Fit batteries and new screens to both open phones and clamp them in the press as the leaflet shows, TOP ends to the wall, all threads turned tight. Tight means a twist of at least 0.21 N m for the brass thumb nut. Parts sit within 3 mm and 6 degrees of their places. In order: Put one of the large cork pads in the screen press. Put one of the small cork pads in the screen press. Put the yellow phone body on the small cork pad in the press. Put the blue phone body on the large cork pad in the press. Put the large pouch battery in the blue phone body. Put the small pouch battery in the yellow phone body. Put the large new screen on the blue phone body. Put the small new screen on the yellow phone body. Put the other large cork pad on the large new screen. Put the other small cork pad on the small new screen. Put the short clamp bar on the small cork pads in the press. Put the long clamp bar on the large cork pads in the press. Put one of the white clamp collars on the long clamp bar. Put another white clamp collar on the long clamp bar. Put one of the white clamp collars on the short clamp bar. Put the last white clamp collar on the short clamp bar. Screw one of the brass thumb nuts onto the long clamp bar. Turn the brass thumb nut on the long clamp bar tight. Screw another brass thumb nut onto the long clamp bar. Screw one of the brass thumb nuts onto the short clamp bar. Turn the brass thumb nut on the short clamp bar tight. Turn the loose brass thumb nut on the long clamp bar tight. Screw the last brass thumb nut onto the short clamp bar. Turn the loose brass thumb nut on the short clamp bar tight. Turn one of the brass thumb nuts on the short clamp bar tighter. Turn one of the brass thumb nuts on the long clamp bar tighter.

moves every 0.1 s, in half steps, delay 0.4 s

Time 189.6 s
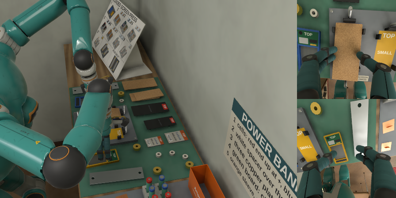C536 R463700452500600500510500400046t500468646i512531647m488531647e453642378 L452706518519598508525503403049t500533646i512470646m488465647e423610575

L500504500498500501500
L502506499497500503500
L504508498498498505500
L504508498499498507500
L502508499499498507500
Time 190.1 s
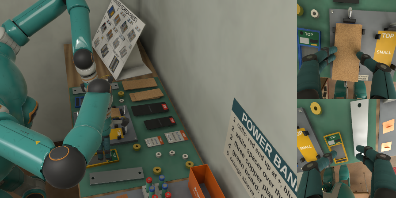C536 R463700452500600500510500400046t500468646i512531647m488531647e453642378 L452706518519598508525503403049t500533646i512470646m488465647e423610575

L500506500
hold
hold
L501500502500502500500
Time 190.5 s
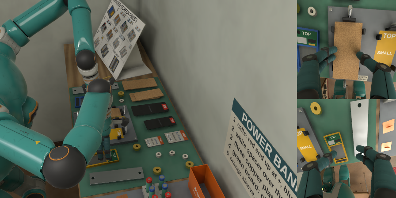C536 R463700452500600500510500400046t500468646i512531647m488531647e453642378 L452707518514599506526502403049t500533646i512470646m488465647e424612575

L503502501502502499500
hold
L500502500502500495500e500492491
L498504501501500493500e498490492
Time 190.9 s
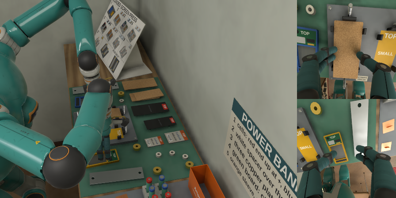C536 R463700452500600500510500400046t500468646i512531647m488531647e453642378 L452708518513599506526502403049t500533646i512470646m488465647e424613575

L496506500501502493500t500495499i500503500m500505500
Lm500504500
Lt500497501i500504501m500504501
Lt500497501i500504501m500504501
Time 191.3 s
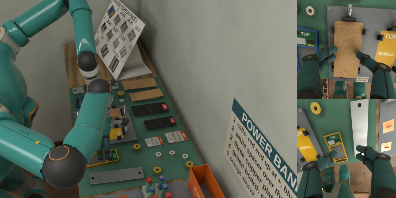C536 R463700452500600500510500400046t500468646i512531647m488531647e453641378 L453708518516598507525503403043t500530645i512470646m488469646e424611574

Lt500497501i500504501m500504501
Lt500496500i500505500m500505500
Lt500495500i500505500m500505500
Lt500495500i500506500m500506500
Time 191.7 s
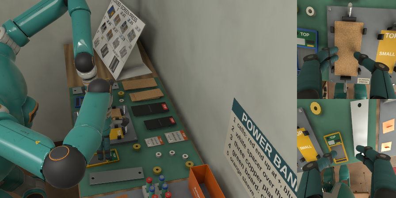C536 R463700452500600500510500400046t500468646i512531647m488531647e453642378 L452709518518598507525503403035t500526645i512473646m488473646e424611574

Lt500496500i500505500m500505500
Lt500496500i500506500m500506500
Lt500495500i500506500m500506500
Li500506500m500506500
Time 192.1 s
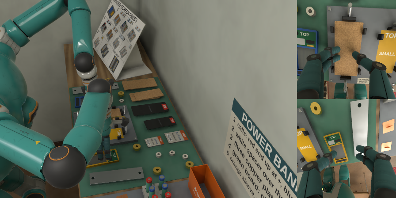C536 R463700452500600500510500400046t500468646i512531647m488531647e453642378 L452709518518598507524503403025t500521645i512479647m488479647e424611574

Lt500496500i500506500m500506500
Lt500496500i500506500m500506500
Lt500496500i500506500m500506500
Lt500495500i500506499m500506499
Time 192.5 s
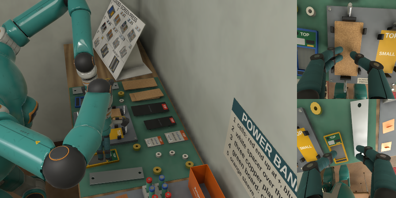C536 R463700452500600500510500400046t500468646i512531647m488531647e453642378 L452709518518598507525503403013t500515645i512485647m488485647e424611574

Lt500503500i500496499m500496499
L500490500t500513500i500486500m500486500
L503476503t500521500i500477500m500477500
L517462514499500503500t500519500i500480500m500480500
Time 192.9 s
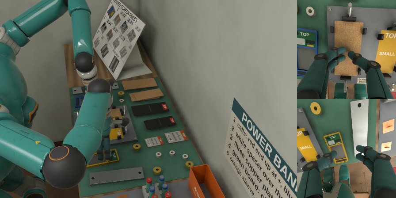C536 R463700452500600500510500400046t500468646i512531647m488531647e453642378 L452709518518598507525503403001t500511645i512492647m488492647e424611574

L535452528499498503500i500487500m500487500
L556458545498496505500t500505500
L572470561497496508500
L583486570495496509500e495522527
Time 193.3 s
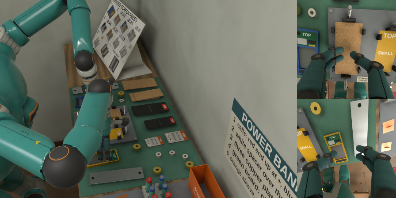C536 R463700452500600500510500400046t500468646i512531647m488531647e453642378 L453705519518598507524503403030t500525646i512478647m488478647e422610576

L585494571495496509500e505526515
L585500571497496508500e514532507
L587502570497496508500e521534497
L585504571497496508500
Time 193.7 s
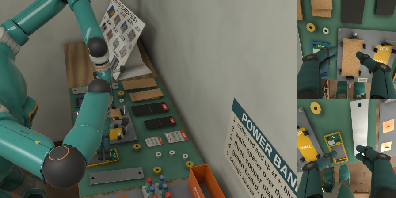C536 R463700452500600500510500400046t500468646i512531647m488531647e453642378 L466697530513599505527502404046t500533646i512469647m488469647e418612583

L585506569497496508500
L573516559496496506500
L557526547497498503500
L536528530
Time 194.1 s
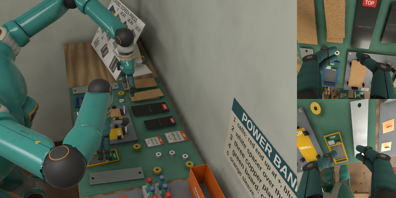C536 R463700452500600500510500400046t500468646i512531647m488531647e453642378 L485697545505600502530501405046t500533646i512469647m488469647e423620583

L515526513
L504516505502498499500
hold
hold
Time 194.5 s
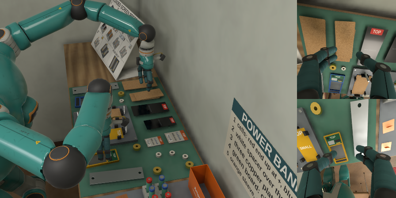C536 R463700452500600500510500400046t500468646i512531647m488531647e453642378 L499702557500600500532500405046t500533646i512469647m488469647e429630578

L497508499
L497518499
L498526501
L498528501
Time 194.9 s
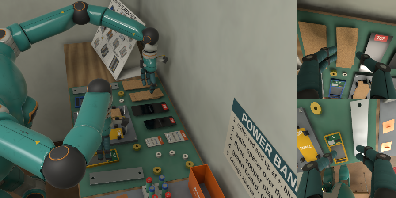C536 R463700452500600500510500400046t500468646i512531647m488531647e453642378 L500704558500600500533500405046t500533646i512469647m488469647e430631578

L498524501
L500514500t500496500i500504500m500504500
L500508500t500495500i500505500m500505500
L500504500t500495500i500505500m500505500
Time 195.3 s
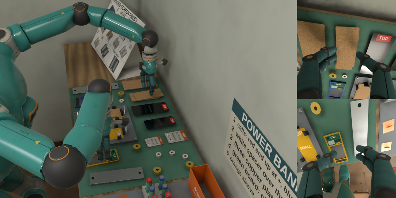C536 R463700452500600500510500400046t500468646i512531647m488531647e453642378 L500709558500600500533500405046t500533646i512469647m488469647e430633578

Lt500495500i500500501m500500501
Lt500498500i500502500m500502500
Lt500494499i500504499m500504499
Lt500494498
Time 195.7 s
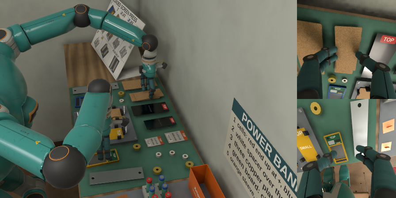C536 R463700452500600500510500400046t500468646i512531647m488531647e453642378 L500711558500600501533500405040t500529646i512472647m488472647e430634579

L500502500i500505499m500505499
L500498500
L499486498
L497470495
L487454477
L475444456
L460450432500502500500e485450496
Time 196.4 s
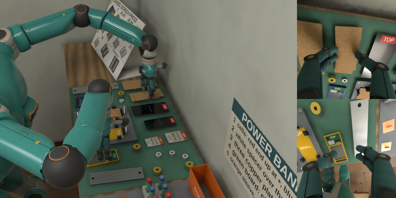C536 R463700452500600500510500400046t500468646i512531647m488531647e453642378 L499711558500600501533501405040t500529646i512471647m488471647e430634579

L449464413e489452490
L444480402498504501500e495464485
L442492399498504501500e499470478
L440502398499504503500
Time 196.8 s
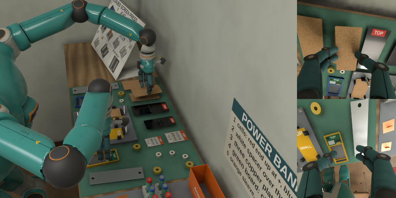C536 R463700452500600500510500400046t500468646i512531647m488531647e453642378 L496701551500600500532500405040t500529646i512471647m488471647e428625579

L441498400501504502500
L442500397500504500500
L442500399498504501500
L441502400498504501500e512484446
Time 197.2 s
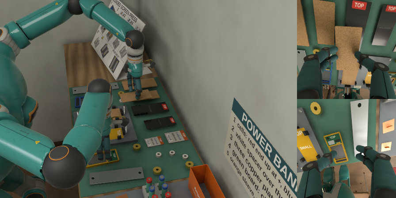C536 R463700452500600500510500400046t500468646i512531647m488531647e453642378 L483697529500600500530500405040t500529646i512471647m488471647e427618574

L444506402e513484437
L452520419500502500500e513492441
L463532438
L481538469498502501500
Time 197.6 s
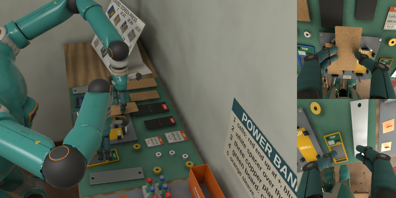C536 R463700452500600500510500400046t500468646i512531647m488531647e453642378 L470697507500600500527500404040t500529646i512471647m488471647e430614563

L496534491
L500520500
hold
hold
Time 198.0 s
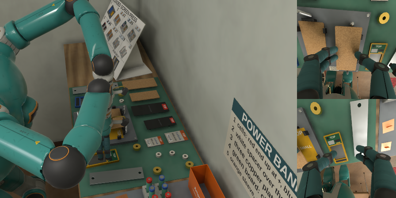C536 R463700452500600500510500400046t500468646i512531647m488531647e453642378 L460702490500600501525500403040t500529646i512471647m488471647e433614552

L500502500496500502500
L499504503494502501500
L499506503496502500500
L500506500
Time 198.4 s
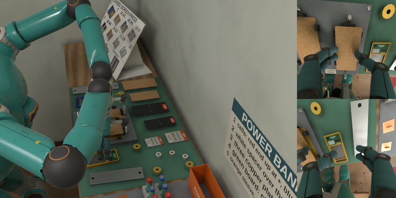C536 R463700452500600500510500400046t500468646i512531647m488531647e453642378 L460706490500600500525500403040t500529646i512471647m488471647e434616552

L501504502
L502502504
L501504502502500499500
L500504500506500499500
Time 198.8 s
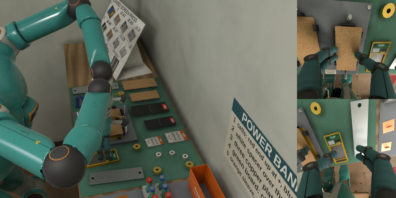C536 R463700452500600500510500400046t500468646i512531647m488531647e453642378 L460707490500600497524497403040t500529646i512471647m488471647e434617554

L501504497506500499500
L499506498504500498500
L499504498504500498500
hold
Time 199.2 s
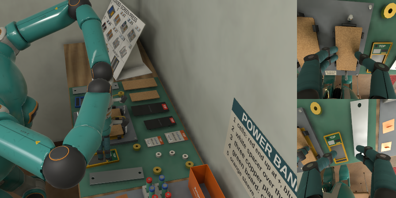C536 R463700452500600500510500400046t500468646i512531647m488531647e453642378 L460708491500600498524498403040t500529646i512472647m488472647e434617553

hold
hold
R496500506500496500500 L498508501
R491500513500490500500 L498516501499500498500t500494499
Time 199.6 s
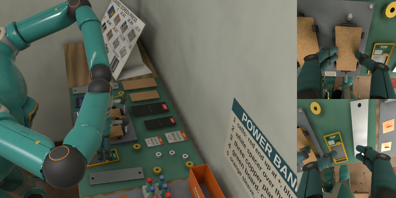C536 R463700452500600500510500400046t500468646i512531647m488531647e453642378 L460708490501600501524501403040t500529646i512472647m488472647e434617551

R482502524500484500500 L500514500t500497499i500503499m500503499
R476506533500478500500 L500506500t500501500i500499500m500499500
R476522533500478500500 L500500500t500504500i500497500m500497500
R481536526500482500500 L501494502t500504500i500496500m500496500
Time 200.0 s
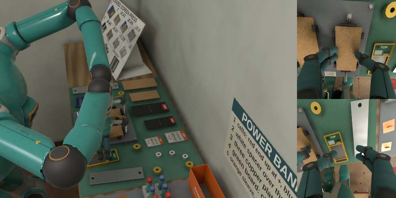C536 R462700453500600500512500401046t500468646i512531647m488531647e454642379 L460710490501600501524501403040t500529646i512472647m488472647e434618551

R489534514 L500486504
R497524503 L495478513
R500512500500500500500 L485478540500502500500
L476480568500504500500t500504500i500496500m500496500
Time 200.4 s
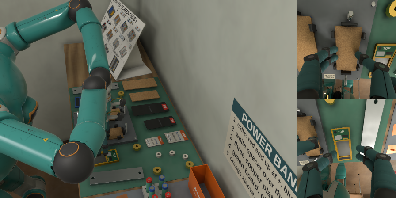C536 R457703460500600500527500404046t500468646i512531647m488531647e458646385 L460711490502600501524501403043t500531646i512470647m488470647e434618551

L469488591500504500500t500506500i500495500m500495500e464478580
L466496604501504502500i500495500m500495500e455480589
R500500500 L462498610499506503500e448490597
L462498610499506503500e440496598
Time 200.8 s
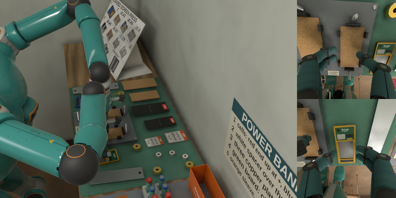C536 R456708461500600500530500405046t500467646i512531647m488531647e459648386 L458706497502600501523501403048t500533646i512468647m488468647e431614560

L462500610501506502500e434502592
L463502607501504502500e428508588
L467500595501504502500e429508575
L472502579501504502500e437510560
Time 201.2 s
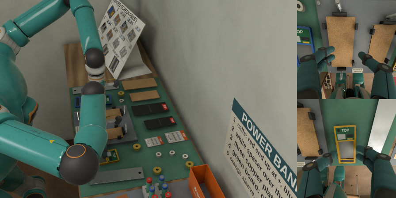C536 R456707461500600500530500404046t500467646i512531647m488531647e459647386 L450705520501600500519500402058t500538646i512463647m488463647e419611581

L482502552e458508537
L490504531501502502500
L495504513
hold
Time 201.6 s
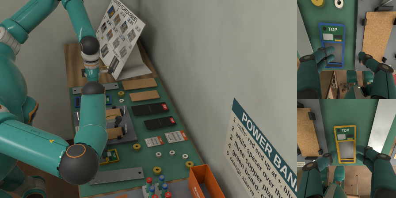C536 R456708461500600500530500404046t500467646i512531647m488531647e459648386 L442705542500600500516500401059t500539645i512463647m488463647e403613599

hold
R502508499 L502500499
R501518497500498500500
R501524497
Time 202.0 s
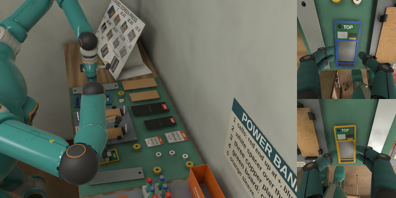C536 R456708461500600500530500404046t500467646i512531647m488531647e459648386 L440706548500600500515500401059t500539645i512463647m488463647e400614601

R502526499
R502522499
R500514500t500505500i500496500m500496500
R500508500i500495500m500495500
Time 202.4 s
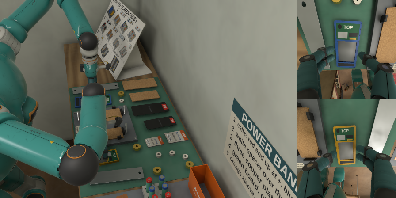C536 R456710460500600500530500405046t500467646i512531647m488531647e459649385 L440706548500600500515500401059t500539645i512463647m488463647e400614601

R500504500t500506500i500495500m500495500
Rt500501500i500495500m500495500
Rt500504499i500497499m500497499
Rt500508497i500494498m500494498
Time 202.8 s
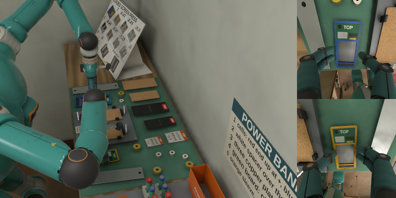C536 R457714460500600500530500405043t500470646i512529647m488529647e459651385 L440706548500600500515500401059t500539645i512463647m488463647e400614601

Rt500513496i500491497m500491497
Rm500491498
Ri500491498
hold
R500496500
R498486501
R499472503
R501454511
R502438523500502500500e512470525
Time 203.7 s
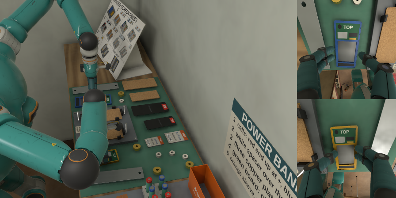C536 R457714460500600500530500405040t500471646i512528647m488528647e459651385 L440706548500600500515500401059t500539645i512463647m488463647e401614601

R503434549e524470553
R504438575501504502500e532472575
R505460592501506502500
R505488597500506500500
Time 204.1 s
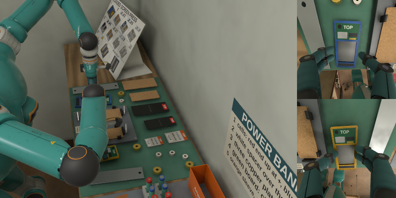C536 R457707462500600500530500405040t500471646i512528647m488528647e460647388 L440706548500600500515500401059t500539645i512463647m488463647e400614601

R504520580500504500500
R504542556500504500500
R502542528
R502528508
